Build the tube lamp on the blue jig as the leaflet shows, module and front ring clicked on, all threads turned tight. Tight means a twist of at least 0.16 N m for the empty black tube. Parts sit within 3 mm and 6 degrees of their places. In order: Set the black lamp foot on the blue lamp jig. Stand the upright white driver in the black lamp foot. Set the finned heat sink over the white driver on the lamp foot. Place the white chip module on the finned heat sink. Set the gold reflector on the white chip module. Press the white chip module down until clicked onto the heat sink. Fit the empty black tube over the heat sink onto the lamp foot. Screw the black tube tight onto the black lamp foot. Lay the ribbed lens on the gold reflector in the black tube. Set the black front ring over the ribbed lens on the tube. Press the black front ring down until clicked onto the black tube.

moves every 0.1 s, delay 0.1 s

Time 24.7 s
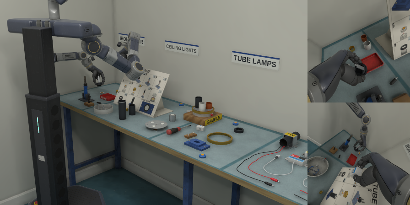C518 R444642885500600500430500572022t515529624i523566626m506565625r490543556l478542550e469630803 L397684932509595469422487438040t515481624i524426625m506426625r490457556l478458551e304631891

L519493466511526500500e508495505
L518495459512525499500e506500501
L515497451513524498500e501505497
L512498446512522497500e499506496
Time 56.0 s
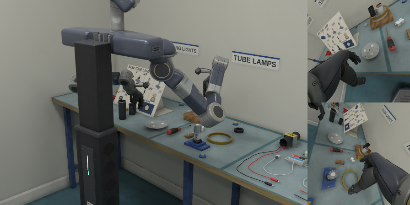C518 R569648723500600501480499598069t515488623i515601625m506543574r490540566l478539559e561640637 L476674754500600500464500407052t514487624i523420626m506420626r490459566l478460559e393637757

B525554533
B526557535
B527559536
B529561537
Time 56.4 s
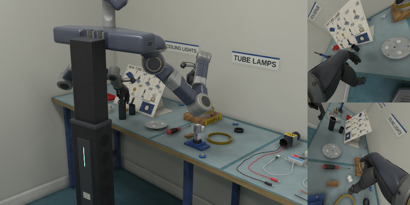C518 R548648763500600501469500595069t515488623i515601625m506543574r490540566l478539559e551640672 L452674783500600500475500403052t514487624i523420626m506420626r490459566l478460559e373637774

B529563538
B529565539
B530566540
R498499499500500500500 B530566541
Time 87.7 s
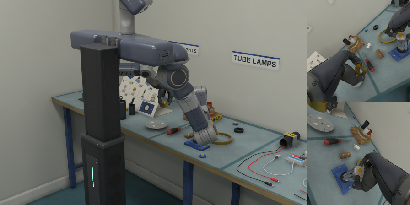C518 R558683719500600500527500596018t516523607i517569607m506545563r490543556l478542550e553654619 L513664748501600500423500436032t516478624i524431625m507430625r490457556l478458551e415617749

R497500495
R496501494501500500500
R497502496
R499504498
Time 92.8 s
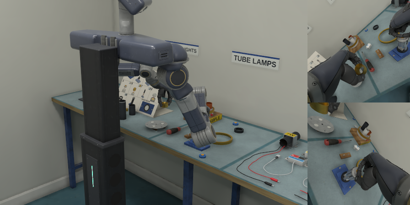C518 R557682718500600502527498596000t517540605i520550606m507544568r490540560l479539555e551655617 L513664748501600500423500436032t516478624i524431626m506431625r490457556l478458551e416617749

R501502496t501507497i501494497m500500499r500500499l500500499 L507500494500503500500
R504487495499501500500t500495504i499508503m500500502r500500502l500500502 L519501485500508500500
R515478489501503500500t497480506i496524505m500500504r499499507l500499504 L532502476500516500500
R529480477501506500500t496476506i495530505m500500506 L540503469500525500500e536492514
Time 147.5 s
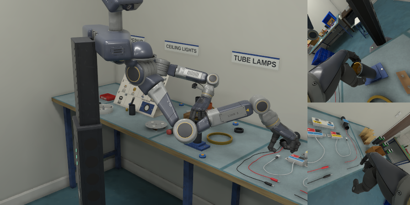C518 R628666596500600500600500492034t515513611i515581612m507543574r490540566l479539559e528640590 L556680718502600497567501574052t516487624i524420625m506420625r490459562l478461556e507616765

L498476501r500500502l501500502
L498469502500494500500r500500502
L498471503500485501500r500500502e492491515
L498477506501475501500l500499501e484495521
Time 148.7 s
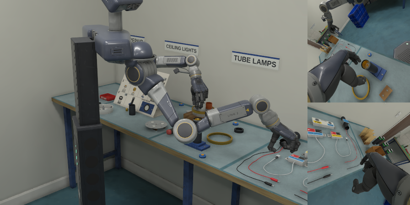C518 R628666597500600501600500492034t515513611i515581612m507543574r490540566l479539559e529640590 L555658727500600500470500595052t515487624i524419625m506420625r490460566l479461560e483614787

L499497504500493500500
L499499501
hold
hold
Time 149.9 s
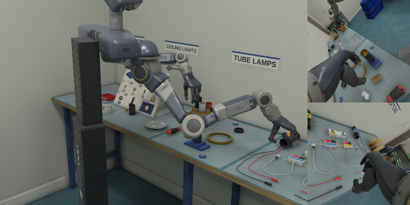C518 R636666624499600501600501505034t515513611i515581612m507543574r490540566l479539559e537640603 L547657746500600500449500586052t515487624i524419625m506420625r490460566l479461560e466614795

B506514559
B507515565
B507516569
B507517573
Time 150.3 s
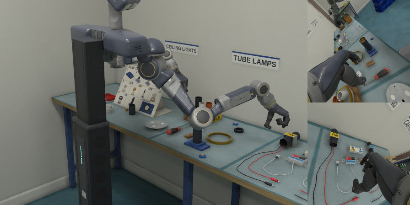C518 R641666667499600500597501523034t515513611i515581612m507543574r490540566l479539559e547640626 L530657770500600500434500575052t515487624i524419625m506420625r490460566l479461560e443614802

B508518577
B508518579
B508518581
B508519581
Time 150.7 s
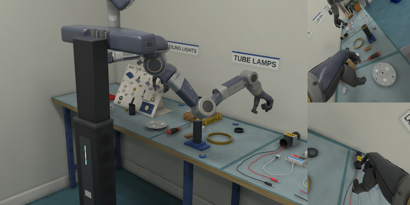C518 R636666721499600500589501546034t515513611i515581612m507543574r490540566l479539559e554640659 L504657795500600500418500557052t515487624i524419625m506420625r490460566l479461560e412614806

B508519581
B508519580
B508518579
B507518576
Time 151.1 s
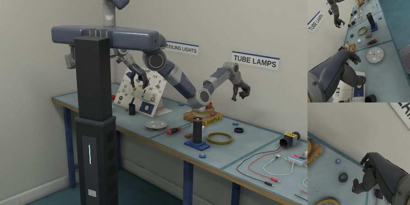C518 R617666775499600500575501566034t515513611i515581612m507543574r490540566l479539559e553640694 L471657814500600500406500535052t515487624i524419625m506420625r490460566l479461560e379614801

B507517572
B507516568
B507514564
B506513558
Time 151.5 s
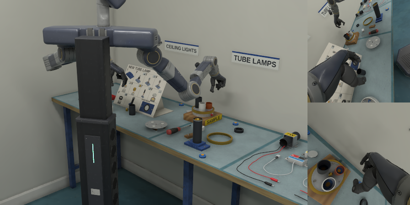C518 R590666817499600500558501581034t515513611i515581612m507543574r490540566l479539559e545640725 L438657823500600500401500513052t515487624i524419625m506420625r490460566l479461560e351614790

B505512552
B504511545
B504509538
B504507531
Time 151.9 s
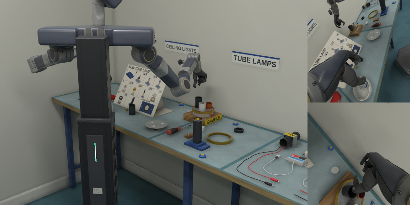C518 R568666840500600500547501588034t515513611i515581612m507543574r490540566l479539559e535640746 L417657825500600500400500499052t515487624i524419625m506420625r490460566l479461560e333614778

B503505523
B501503515
hold
hold
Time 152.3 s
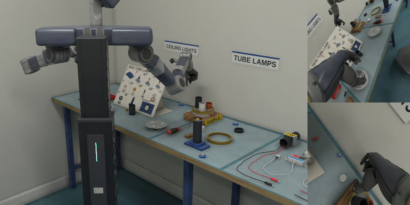C518 R555666851500600500540501592034t515513611i515581612m507543574r490540566l479539559e529640755 L405657825500600500400500492052t515487624i524419625m506420625r490460566l479461560e325614772

hold
hold
hold
hold
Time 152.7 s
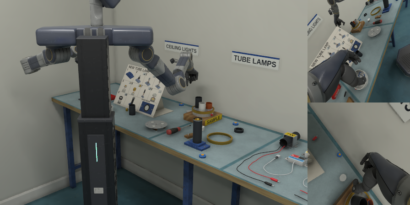C518 R555666851499600500540500592034t515513611i515581612m507543574r490540566l479539559e529640755 L406657824500600500400500492052t515487624i524419625m506420625r490460566l479461560e325614772

hold
hold
R504508498
R508519497500501500500
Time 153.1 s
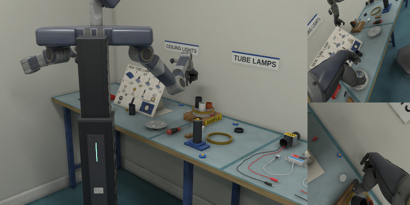C518 R555666851499600500540500592034t515513611i515581612m507543574r490540566l479539559e529640755 L406657824500600500400500492052t515487624i524419625m506420625r490460566l479461560e325614772

R509525497
R508526498501501499500
R504523498501501499500
R500517499
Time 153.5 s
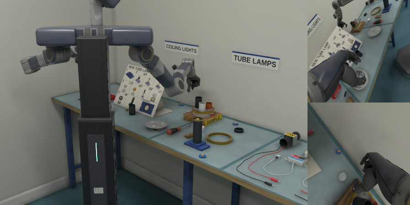C518 R559677850500600500541500591034t515513611i515581612m507543574r490540566l479539559e527642753 L406657824500600500400500492052t515487624i524419625m506420625r490460566l479461560e325614772

R499509499
hold
hold
R499499499
R498501499
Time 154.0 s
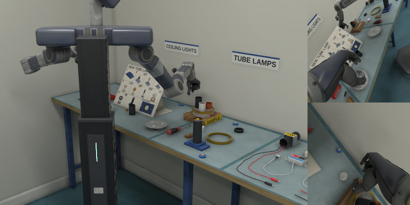C518 R559681850500600500541500591034t515513611i515581612m507543574r490540566l479539559e526643752 L406657824500600500400500492052t515487624i524419625m506420625r490460566l479461560e325614772

R496510499
R494521500
R496529500
R498532499
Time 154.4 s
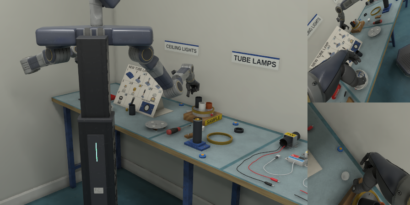C518 R558686850500600500541500591034t515513611i515581612m507543574r490540566l479539559e524645752 L406657824500600500400500492052t515487624i524419625m506420625r490460566l479461560e325614772

R499533499500500500500
R499533499
R500533499
R499531499e499498505
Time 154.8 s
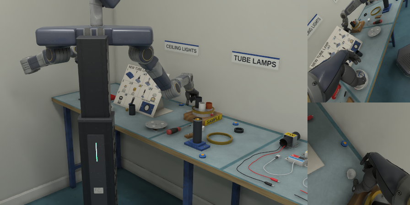C518 R558701850500600500541500591034t515513611i515581612m507543574r490540566l479539559e521647753 L406657824500600500400500492052t515487624i524419625m506420625r490460566l479461560e325614772

R499525498
R500518499
R500509499
R500501499
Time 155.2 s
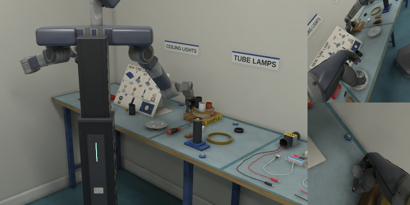C518 R558713850500600500541500591034t515513611i515581612m507543574r490540566l479539559e521646754 L406657824500600500400500492052t515487624i524419625m506420625r490460566l479461560e325614772

hold
Rt501504496i501496496
Rt502512496i502488496
hold
R499499499t501510498i501490499
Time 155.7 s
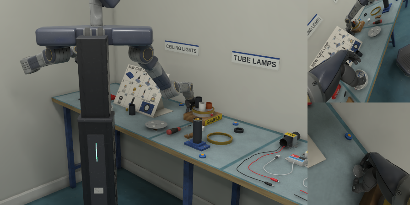C518 R558713850500600500541500591028t516517608i516576609m507543574r490540566l479539559e521646754 L406657824500600500400500492052t515487624i524419625m506420625r490460566l479461560e325614772

Rt500502499i500499499
Rt499501498i500497498m500500499r500501499l500500499
Rt499503498i501495497m500500497r500500497l500500497
Ri501494498
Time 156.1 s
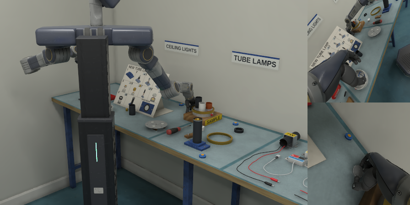C518 R558713850500600500541500591023t517520607i516573608m507544574r490540566l479539559e521646754 L406657824500600500400500492052t515487624i524419625m506420625r490460566l479461560e325614772

Rt500506499i501492498m500500497r500500497
Rm500500497r500500497l501501498
Rm500500497l501501498
R500497499t501506498m500500497r500500497l501501498
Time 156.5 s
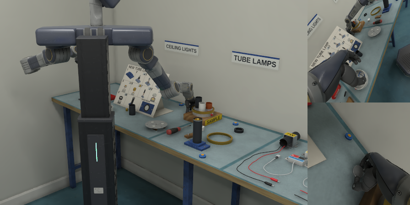C518 R558713850500600500541500591023t516520607i517572608m507544571r490540563l479539556e521646754 L406657824500600500400500492052t515487624i524419625m506420625r490460566l479461560e325614772

R500485499m500500497r500500497l500500498
R499472499
R499465499m500500497r500501497l500500498
R500464499
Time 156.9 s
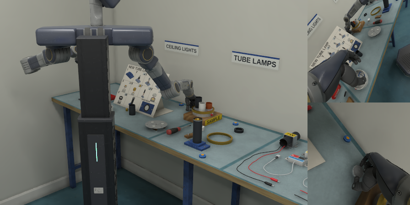C518 R558709850500600500541500591023t517520607i517572608m507544567r490540559l479540553e521647753 L406657824500600500400500492052t515487624i524419625m506420625r490460566l479461560e325614772

R500464499
R499465499m500501498r500501499l500501499
R499465499
R497467497
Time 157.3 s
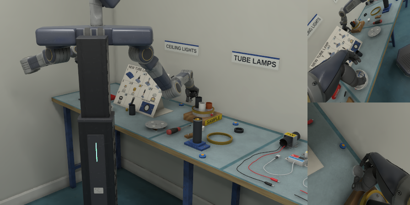C518 R558694850500600500541500591023t517520607i517572608m507544564r490541557l479540552e523646752 L406657824500600500400500492052t515487624i524419625m506420625r490460566l479461560e325614772

R488474489r499502499l500501499e503502493
R477481479
R464484468
R455484462
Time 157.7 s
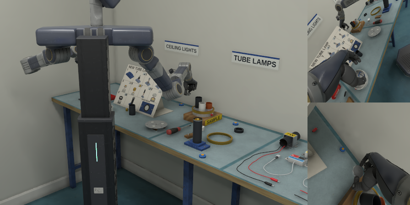C518 R554681847500600500541500591023t517520607i517572608m507545563r490542556l478542551e523648748 L406657824500600500400500492052t515487624i524419625m506420625r490460566l479461560e325614772

R451484459
R449484459499499501500
R448485462499494501500
R446485466499488500500
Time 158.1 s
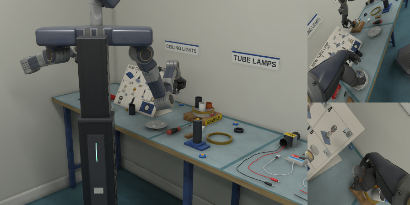C518 R532673829500600501541499591023t517520607i517572608m507545563r490543556l478542550e510658736 L406657824500600500400500492052t515487624i524419625m506420625r490460566l479461560e325614772

R443486474499481500500e480507486
R440487484499477500500e491503494
R441490501499478501500e505498507
R444494516499480501500e516494520
